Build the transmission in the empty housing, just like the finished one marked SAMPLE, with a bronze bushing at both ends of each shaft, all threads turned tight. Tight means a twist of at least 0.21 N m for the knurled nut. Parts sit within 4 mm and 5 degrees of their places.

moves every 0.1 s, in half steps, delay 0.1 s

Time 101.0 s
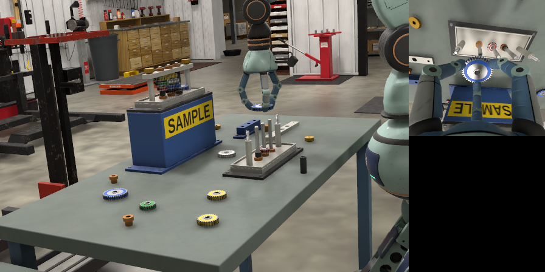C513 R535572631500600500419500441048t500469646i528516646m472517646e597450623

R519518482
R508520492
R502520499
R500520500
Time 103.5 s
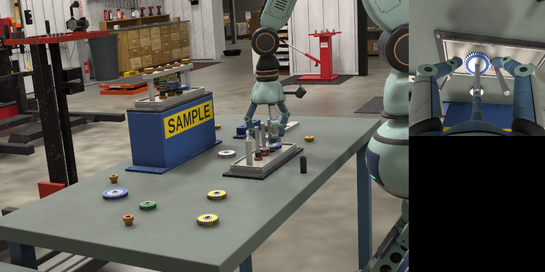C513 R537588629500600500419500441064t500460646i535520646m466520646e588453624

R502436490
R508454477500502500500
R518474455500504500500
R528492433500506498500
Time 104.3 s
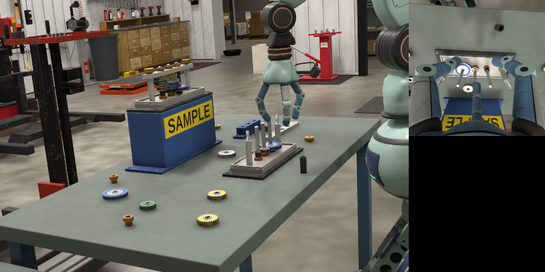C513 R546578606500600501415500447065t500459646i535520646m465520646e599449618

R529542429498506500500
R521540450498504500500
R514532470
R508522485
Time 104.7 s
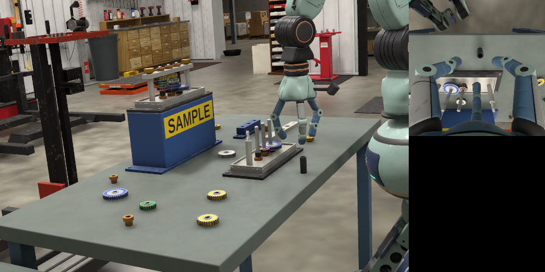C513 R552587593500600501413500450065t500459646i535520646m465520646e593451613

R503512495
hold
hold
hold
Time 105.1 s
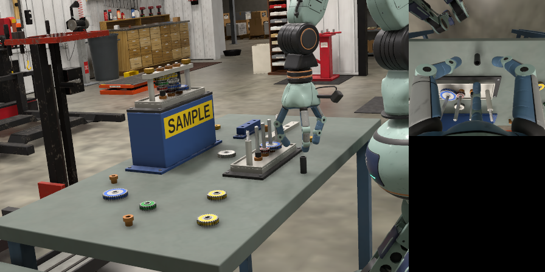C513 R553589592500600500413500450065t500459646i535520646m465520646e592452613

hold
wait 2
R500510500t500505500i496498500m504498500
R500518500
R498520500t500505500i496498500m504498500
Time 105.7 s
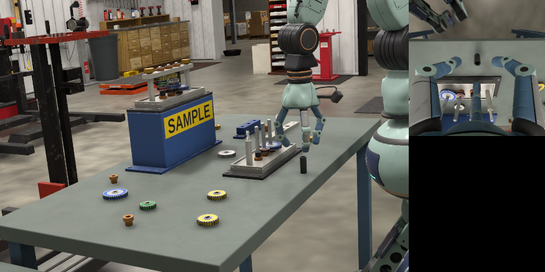C513 R553590592500600500413500450061t500462646i533519646m467519646e590453612

R499518498t500505500i496498500m504498500
R500518498t500505500i496498500m504498500
R500516500t500505500i496498500m504498500
R500514500t500505500i496498500m504498500
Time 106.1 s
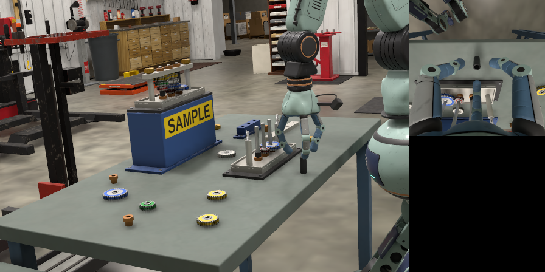C513 R553594591500600500413500450050t500468646i529517646m471517646e586455610

R500514500t500505500i496498500m504498500
R500512500t500505500i496498500m504498500
R500510500t500504500i496498500m504498500
R500508500t500504500i496498500m504498500
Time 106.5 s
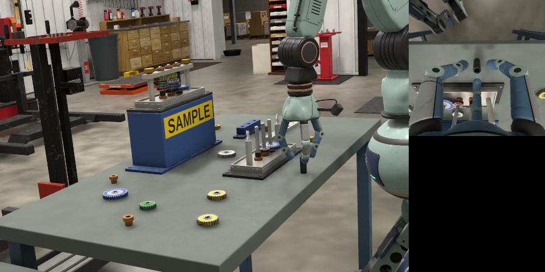C513 R553597591500600500413500450039t500474646i524514646m476514646e583456609

R500508500t500504500i496498500m504498500
R500506500t500504500i496498500m503497500
R500504500t500504500i496498500m503497500
Rt500504500i496497500m504498500
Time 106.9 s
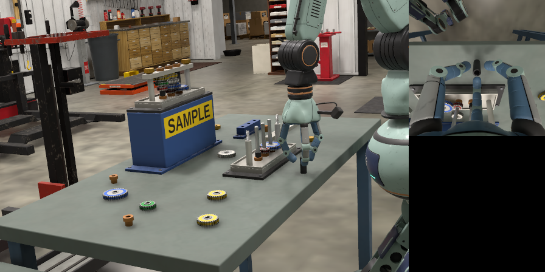C513 R553599591500600500413500450029t500479646i520512646m480512646e582457609

R500502500t500504500i496497500m504498500
Rt500504500i496497500m504498500
Rt500504500i496498500m504498500
Rt500504500i496498500m504498500
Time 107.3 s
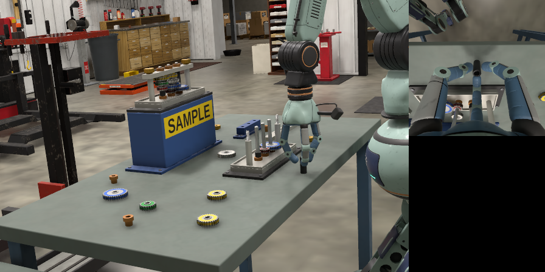C513 R553599591500600500413500450018t500484646i515509646m484509646e582457608

Rt500504500i496498500m504498500
Rt500505500i496497500m504497500
Rt500501499i499499499m501499499
Rt500505497i493496496m507496496
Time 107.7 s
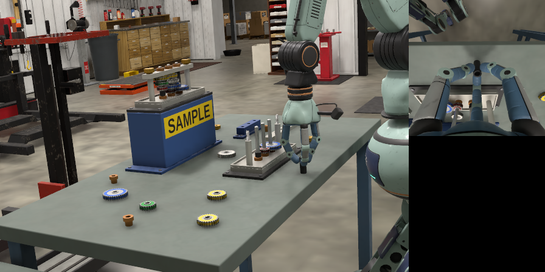C513 R553599591500600500413500450013t500487647i513508647m487508647e582457609

R500500500t500510494i487492492m512493492
R500492500t500513493i483490490m516491490
R500482502m515491491
R495470513i485491491
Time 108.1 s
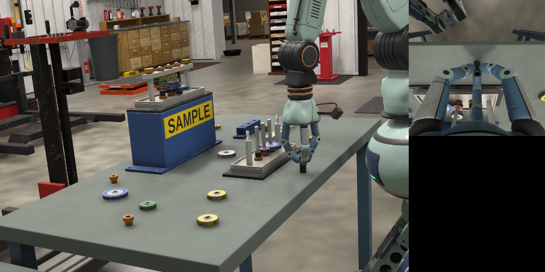C513 R553598591500600500413500450010t500488646i511507646m489507645e584456609

R487458528m514491492
R476448545
R468442562
R460434576
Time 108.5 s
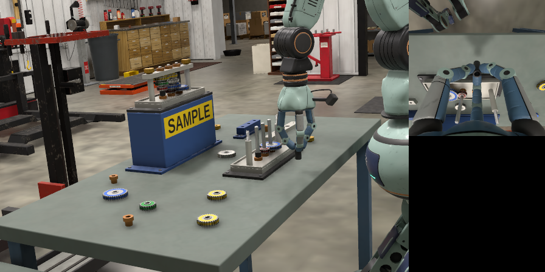C513 R549588599500600500413500450010t500488646i511507646m489507646e593451616

R458432584
R458434582
R461442573
R469454558
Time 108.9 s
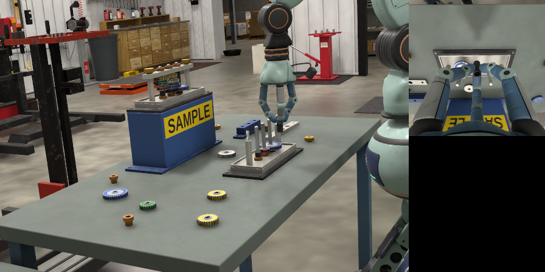C513 R540574616500600499413499450010t500488646i511507646m489507646e601449621

R475464547
R483476533
R489486518
R496494507i486490491
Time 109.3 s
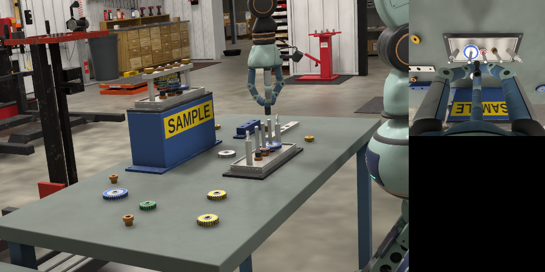C513 R536567625500600500413500450010t500488646i511507646m489507646e602449622

hold
hold
hold
hold
hold
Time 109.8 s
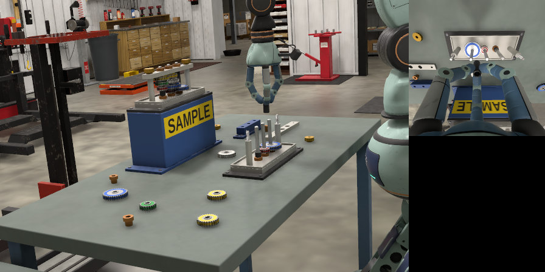C513 R536567625500600500413500450010t500488646i512507646m489507646e602448622

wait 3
R502502509
R506508516
R508514517
R509518515
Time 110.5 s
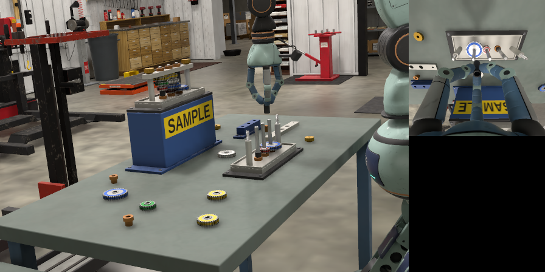C513 R537568628500600500413500450010t500488646i512507646m489507646e601449622

R504520507m513491492
R501520502
R500522500
R500524500
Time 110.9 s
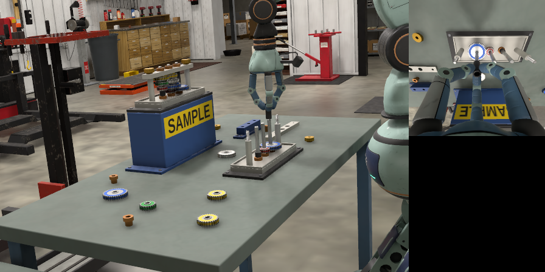C513 R537573629500600500413500450010t500488646i512507646m489507646e598449623

R502536500
R502548500
R500554500
R500554500
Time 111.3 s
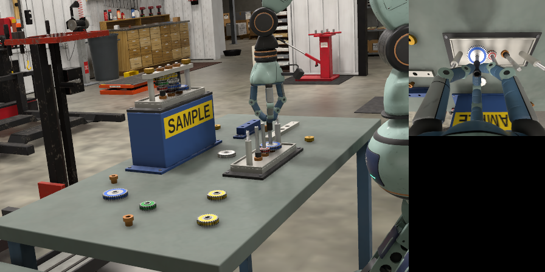C513 R537583629500600500413500450010t500488646i512507646m489507646e591452623

R500542500
R500526500
R500512500
hold
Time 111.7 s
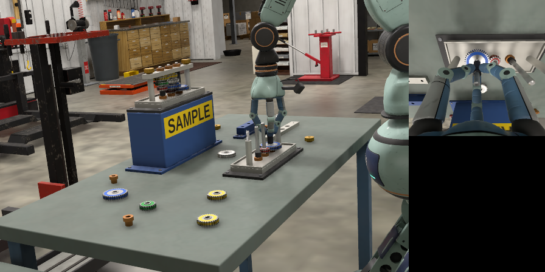C513 R537589629500600500413500450010t500488646i511507646m489507646e585454624

hold
R500500500t500507497i493494496m507495497
R500496500t500500499i499500500m501500500
R500490500t500498500i502501500m498501500
R500480500t500496500i503502500m497502500
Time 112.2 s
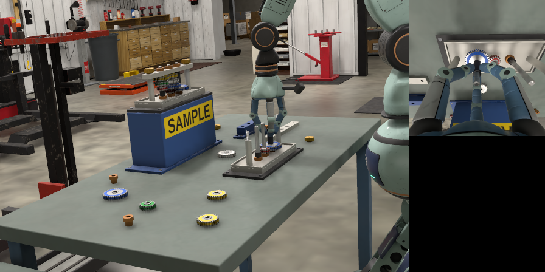C513 R537588629500600500413500450013t500486646i513507647m487507646e586454624

R500458500t500489500i509505500m491505500
R500440500t500485500i513507500m487508500
R503436505500502500500i510506500m490506500
R506444516500506500500t500494500
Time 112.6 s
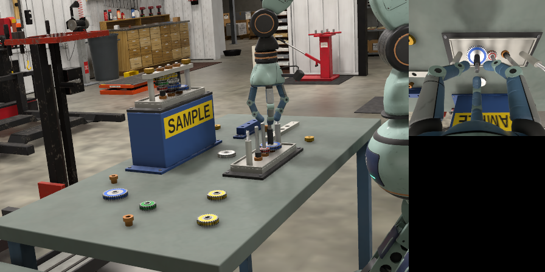C513 R538577629500600500413500451039t500472646i524513647m476514646e596450623

R517462539500514500500
R527478565500522498500
R532490593500538498500
R534498610500554500500
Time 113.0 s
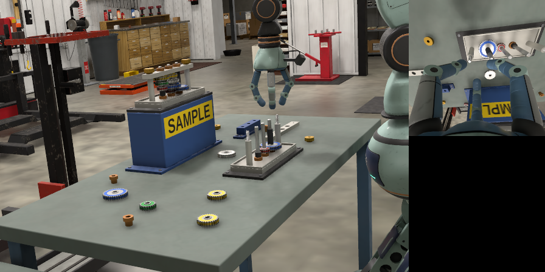C513 R543571642500600500406500467043t500470646i525515647m475515646e602448624

R527504614500564500500
R517508610500572498500
R508512599502574499500
R498514588502574499500
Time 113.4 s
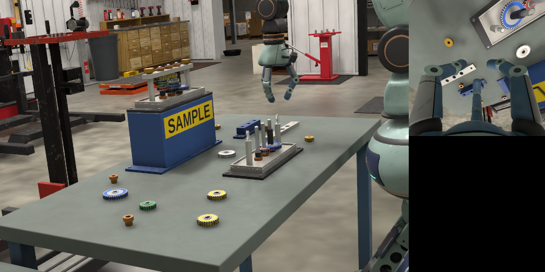C513 R547572665500600499402500518043t500470646i525515647m475515646e598450630

R488514578502574499500
R481514574502574499500
R472514567502572500500
R465516563502574500500
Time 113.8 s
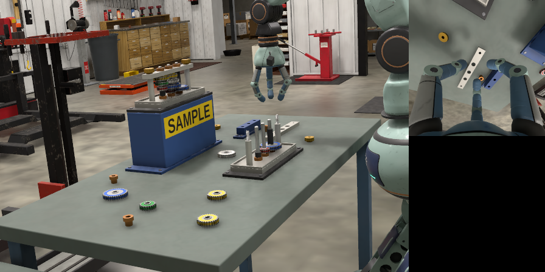C513 R543575681500600499426500567043t500470646i525515647m475515646e590454639

R458518557502572500500
R449520555500572500500
R440522551500572500500
R429524550502572500500
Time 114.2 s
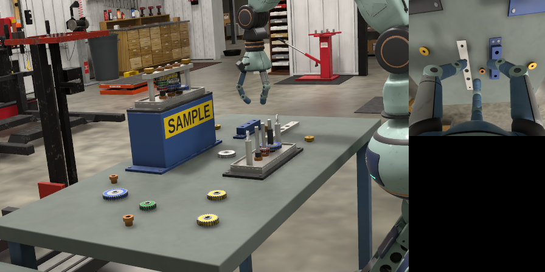C513 R532579694500600499472501596043t500470646i525515647m475515646e581462648

R414528546502572500500
R402532543502570500500
R394536535501562502500
R398538528501550502500
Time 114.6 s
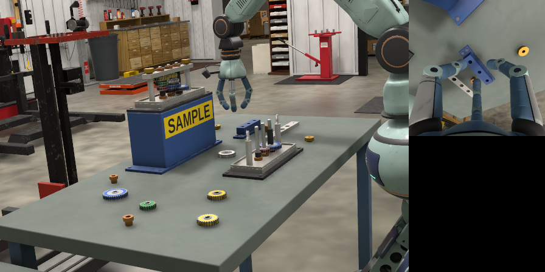C513 R512586703501600500523500597043t500470646i525515647m475515646e567475657

R413538519500536502500
R433536512500524502500
R457528506501512502500
R475520502501504502500
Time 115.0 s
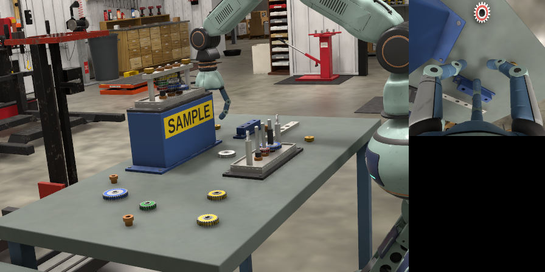C513 R497593707501600500542500591043t500470646i525515647m475515646e557489662

R483510504
R477502509500500502500
R461502515495500503500
R441504520493500504500
